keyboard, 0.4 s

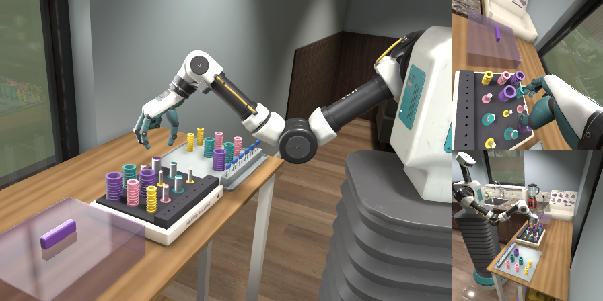R -145 425 995, -1 100 0, -92 0 -39, 46, tips 15 17 124, 24 77 125, 6 78 125, -10 40 66, -21 39 59. Base. Camera 601, 3 40 92, 100 -7 0

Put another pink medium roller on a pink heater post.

> d37 f16 w87 e3 x4 thumb 0 1 0 index 0 -2 0
